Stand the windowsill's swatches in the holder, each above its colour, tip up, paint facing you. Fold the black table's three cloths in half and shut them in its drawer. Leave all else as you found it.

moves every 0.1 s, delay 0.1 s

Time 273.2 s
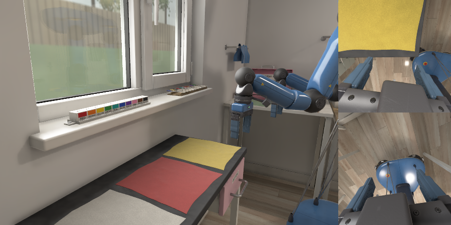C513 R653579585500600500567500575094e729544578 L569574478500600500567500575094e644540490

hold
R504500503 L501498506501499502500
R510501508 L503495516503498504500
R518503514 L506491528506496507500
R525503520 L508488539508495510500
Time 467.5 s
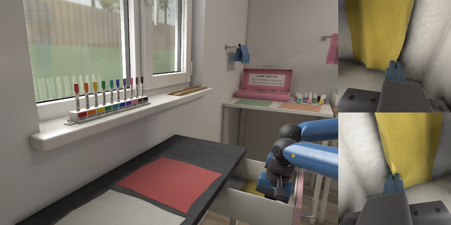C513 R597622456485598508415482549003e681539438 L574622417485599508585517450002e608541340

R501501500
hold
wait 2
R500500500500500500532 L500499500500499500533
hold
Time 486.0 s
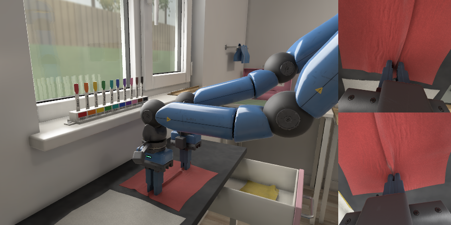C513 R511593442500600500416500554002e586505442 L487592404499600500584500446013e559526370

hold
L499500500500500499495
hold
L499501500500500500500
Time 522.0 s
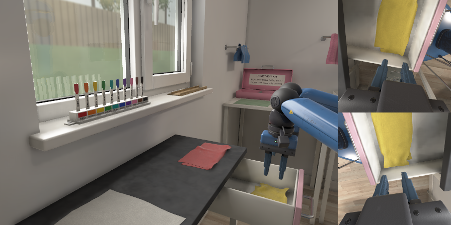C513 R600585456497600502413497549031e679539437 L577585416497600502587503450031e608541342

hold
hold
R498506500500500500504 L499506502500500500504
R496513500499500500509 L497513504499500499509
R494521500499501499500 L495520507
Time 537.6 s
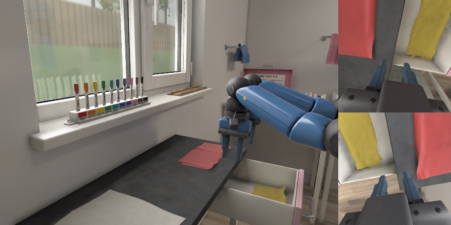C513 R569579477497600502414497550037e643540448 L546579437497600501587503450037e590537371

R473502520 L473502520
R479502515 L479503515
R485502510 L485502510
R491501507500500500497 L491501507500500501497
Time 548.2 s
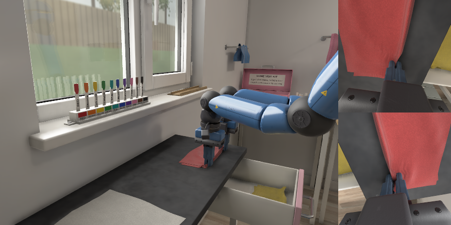C513 R554592487497600503413496550009e629536454 L533592449500600500587500450002e579530384

R496502502
hold
R498502502
hold
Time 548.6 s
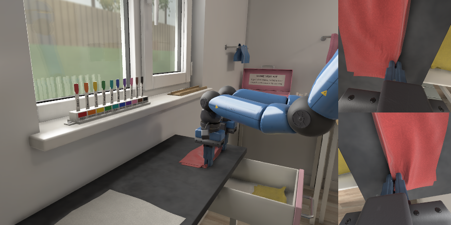C513 R553592487497600502413496550008e628535455 L533592449500600500587500450002e579530384

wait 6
R499501501
hold
R499500501
hold
hold
hold
hold
hold
R499499501 L498501500
R499498500 L498500500
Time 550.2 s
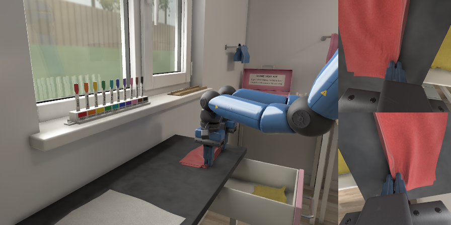C513 R553592488497600502413496550007e628535455 L533592449500600500587500450002e579530384

R500497500 L498499500
R501496500500500500495 L499496500
R500495500 L499494500501500500500
R500493500500500501500 L499492500501500501500
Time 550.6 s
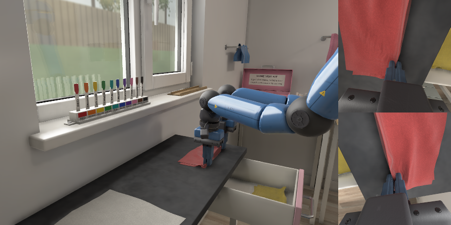C513 R553591488497600502413496550007e628535455 L532591449500600500587500450002e579530384

R500487500 L498487501501500502500
R500483501 L496483502501500503500
R499483501 L496483502501500503500
R499486501 L497487501501500502500
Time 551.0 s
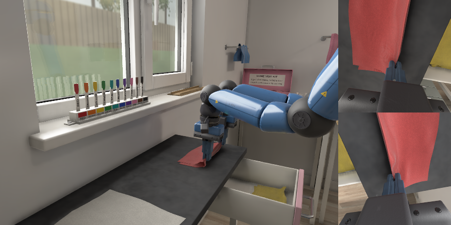C513 R553585488496600502413495550004e628535455 L531585449497600502586504450002e580531383

L499493500
R500498500
hold
hold
L500499500
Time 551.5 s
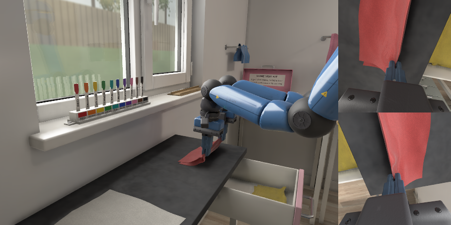C513 R553582488496600502413495550004e628535455 L530583450495600503586505450002e580531383

hold
R501500500
hold
R501499500
hold
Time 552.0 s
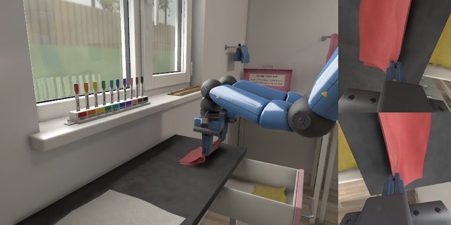C513 R553582488496600502413495550004e628535455 L530582450495600503586505450002e580531383

hold
hold
R499495501501500501500 L498494501501500501500
R497489502501500502500 L497488502
R496483502501500502500 L496483502501499502500
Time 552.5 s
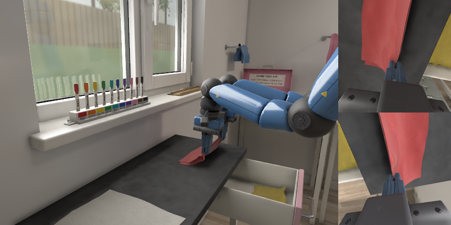C513 R552580488494600503413494550004e628535455 L530580450495600504586507450002e580530384

R495479503501500502500 L495479503501499502500
R495475503502500502500 L495474503501500503500
R496472502502500503500 L497471501501500503500
R500470499502500504500 L502470498502500504500
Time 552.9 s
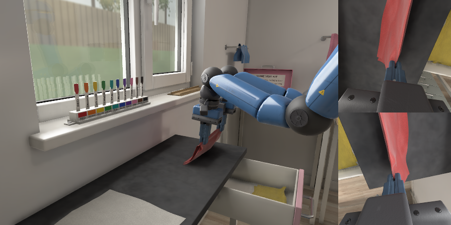C513 R550569490491599505414489549004e626534456 L528569451490599506586511451002e579530385

R506471496502500504500 L506471496502500504500
R512479492502499504500 L513479491502499504500
R515488489502497504500 L518487487502497504500
R517495488502496503500 L521494485501496503500
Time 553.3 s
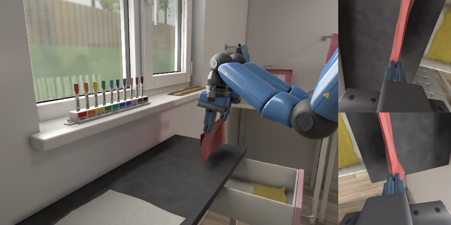C513 R554559486484598508414482547004e630536454 L533559448484598509586518453002e583533381

R517498487502497503500 L522499485501497503500
R517500487502497503500 L522501485501497503500
R518500488502496503500 L522500485502497503500
R518500488501496503500 L522500485502496503500
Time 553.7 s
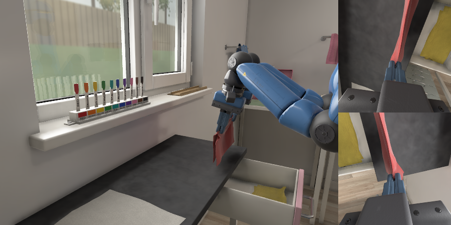C513 R562559481479597510412477542004e640539449 L543559441479597510588524458002e591537373

R517500487501497503500 L522500485501496503500
R515500488501497502500 L521500486501496502500
R514501490501496501500 L520501487501496501500
R513501490501495502500 L519501488500496501500
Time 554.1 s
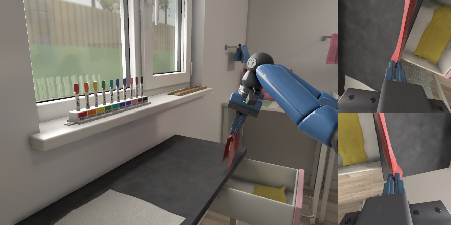C513 R569559476475596510411473537004e649541445 L552559435475596511589527464002e597540365

R512501490501495502500 L519501488500495502500
R513501490501495502500 L519501488500495502500
R513501490500495502500 L519501487500496502500
R513501490500496501500 L520501487501496501500
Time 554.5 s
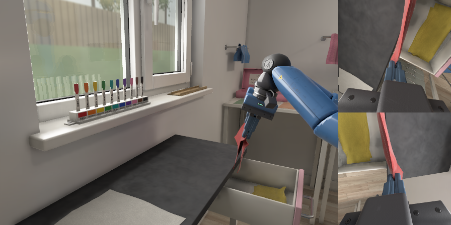C513 R575560471471595509409470530004e658542442 L561559429471595509591530470002e602541358

R513500490501496501500 L519501487501496501500
R511500491501496502500 L517501489500496501500
R509501492500496502500 L514500491500496501500
R507501494500497501500 L511500493500497501500
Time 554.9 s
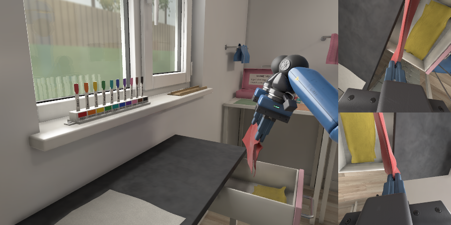C513 R580560467469595508409467524004e665541440 L568560425469595508592532476002e604542351

R505500496 L508501495500498501500
R503500498500499500500
L500500499
hold
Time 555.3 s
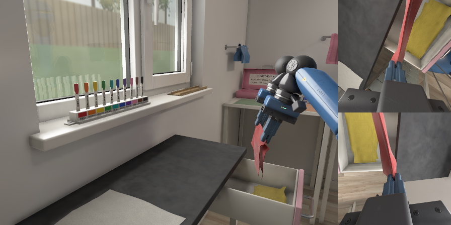C513 R581560466468595507408467523004e667541439 L570560423468594508592533478002e605542350

hold
hold
hold
hold
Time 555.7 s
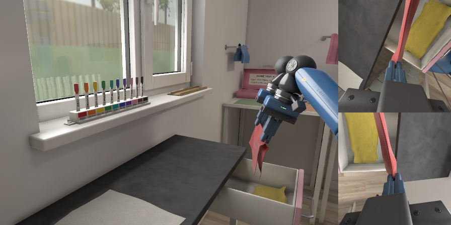C513 R581560466468595507408467523004e667541439 L570560423468594508592533478002e605542350

hold
hold
hold
hold
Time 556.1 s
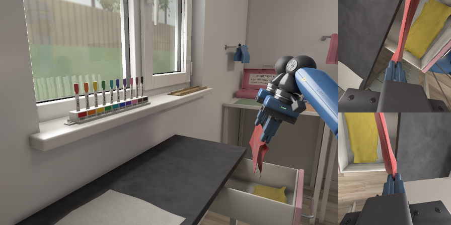C513 R581560466468595507408467523004e667541439 L570560423468594508592533478002e605542350

hold
hold
hold
hold
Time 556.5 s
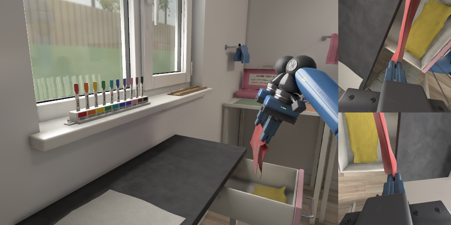C513 R581560466468595507408467523004e667541439 L570560423468594508592533478002e605542350

hold
hold
hold
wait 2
R500505500 L501505500500500499500
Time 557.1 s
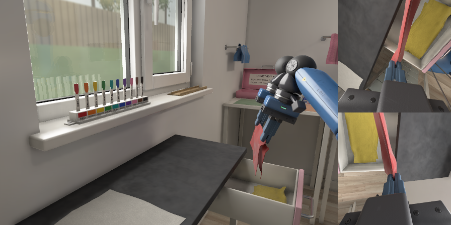C513 R581560466468595507408467523004e667541439 L570560423468594508592533478002e605542350

R500512500500500499500 L501512500
R500518500500500498500 L500518500500500498500
R500522500500500497500 L500521500499500497500
R499524501500500497500 L500524500499500497500
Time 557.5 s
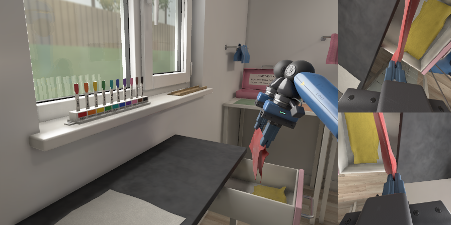C513 R581566466470595507408470523004e669541439 L570566423471595507593530477002e605542347

R499525501500500497500 L500526501500500497500
R499524501500500497500 L499524501500500497500
R499521501499501498500 L497521501499501497500
R498518502499502498500 L495518502499502497500
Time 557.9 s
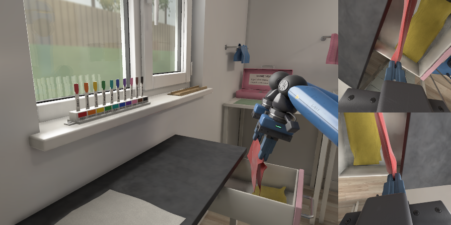C513 R581577466475597507406474523004e669541439 L570577424475597506594526477002e606542346

R497517502500502497500 L493516503499503497500
R496515502500503497500 L492515504500503497500
R496514503499503497500 L491514504500503498500
R496512503499503498500 L491512504499504498500
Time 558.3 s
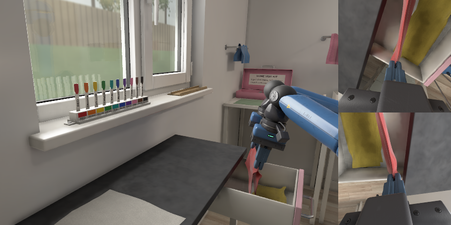C513 R579584467479598507406478528004e666541440 L567585425480598506594521472002e605542348

R496511502499504499500 L490511505499504498500
R496510502500504499500 L490511505500504499500
R497510503500504498500 L491510504500504499500
R497509503500503498500 L492508504499503499500
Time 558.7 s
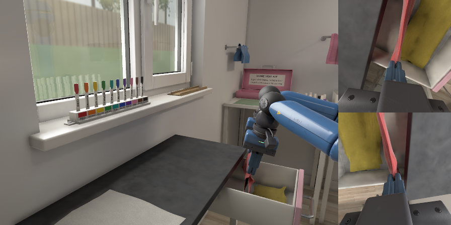C513 R577590469482598507408481533004e663542440 L562590427483598507592519466002e604542351

R497507502500502499500 L494506503499502499500
R499503501500502500500 L497503501
R500500500
hold
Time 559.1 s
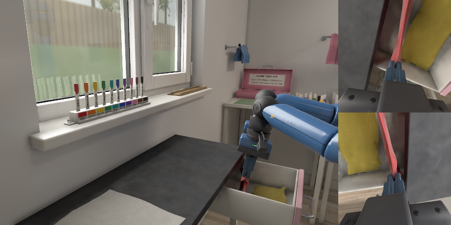C513 R577592469484598507409482537004e662542441 L560592428484599506592517464002e603542352

hold
L500500500
hold
hold
